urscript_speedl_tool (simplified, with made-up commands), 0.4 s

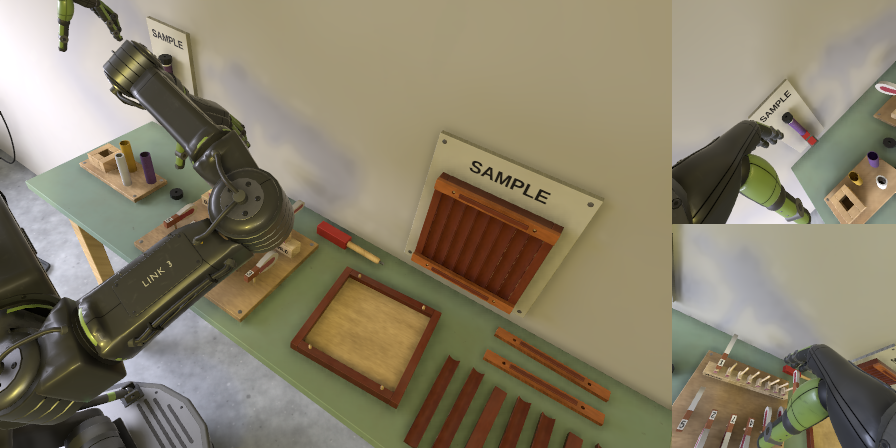R -194 514 695, 1 100 -1, 74 0 67, 96, tips 15 -12 123, 21 106 124, 4 106 125, -13 107 122, -28 104 102. L -500 447 980, 1 100 -1, -74 0 -67, 96, tips 15 12 123, 21 -106 124, 4 -106 125, -13 -107 122, -28 -104 102. Base. Camera 772, 6 70 71, 100 -9 0

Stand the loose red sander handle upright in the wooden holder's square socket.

right: speedl(in_tool([-0.021, 0.008, 0.003, 0.01, 0.02, 0.00]), a=5)
right: rq_move(0)
right: set_thumb([0.000, 0.000, 0.000])
right: set_index([0.000, 0.000, 0.000])
right: set_middle([0.000, 0.000, 0.000])
right: set_ring([0.000, 0.000, 0.000])
right: set_little([0.000, 0.000, 0.000])
left: speedl(in_tool([0.023, -0.009, -0.006, -0.01, -0.02, 0.00]), a=5)
left: rq_move(0)
left: set_thumb([0.000, 0.000, 0.000])
left: set_index([0.000, 0.000, 0.000])
left: set_middle([0.000, 0.000, 0.000])
left: set_ring([0.000, 0.000, 0.000])
left: set_little([0.000, 0.000, 0.000])
set_base([0.042, -0.181, -0.001])
